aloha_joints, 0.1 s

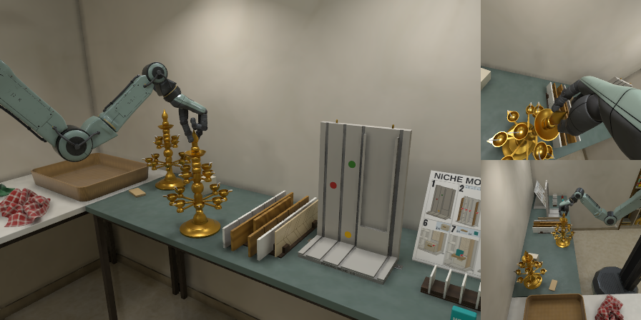R joints 17 31 98 -10 -94 13, 703 -204 1171, 0 0 -100, 83 -56 0, 2, tips 5 41 149, 36 71 151, 9 54 84, -13 50 74. Torso joints 827. Base. Camera -273 -1150 1484, 76 58 -29, 60 -80 -3
[0.289, 0.547, 1.711, -0.179, -1.636, 0.235, 0.02, 0.005, 0.041, 0.149, 0.036, 0.071, 0.151, 0.009, 0.054, 0.084, -0.013, 0.050, 0.074, 0.827, 0.000, 0.000, 0.000]

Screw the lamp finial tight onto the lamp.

[0.288, 0.547, 1.712, -0.180, -1.637, 0.235, 0.00, 0.020, 0.051, 0.146, 0.028, 0.060, 0.146, 0.008, 0.054, 0.085, -0.013, 0.050, 0.073, 0.827, 0.000, 0.000, 0.000]
